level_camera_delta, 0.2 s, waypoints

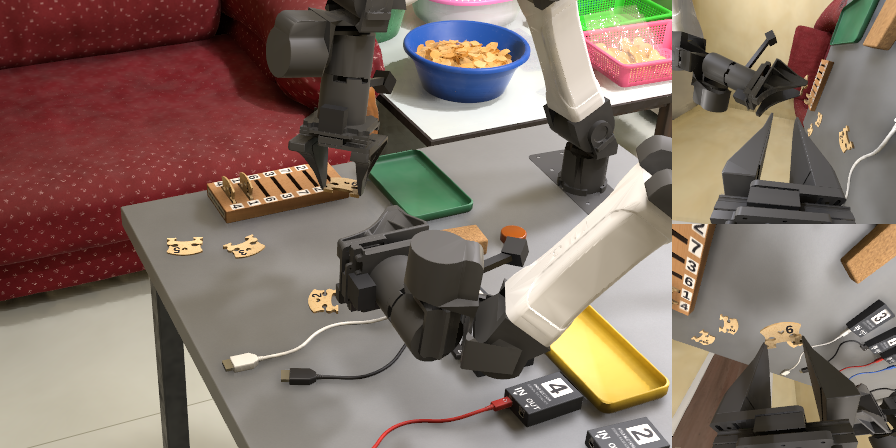R 25 690 1193, -8 97 -22, 96 2 -28, 45. L 81 659 1051, -38 -3 92, 0 100 4, 28. Camera 797, 1 53 85, 100 -2 0

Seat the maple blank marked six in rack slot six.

R523485493500473499498 L498510542500501500500
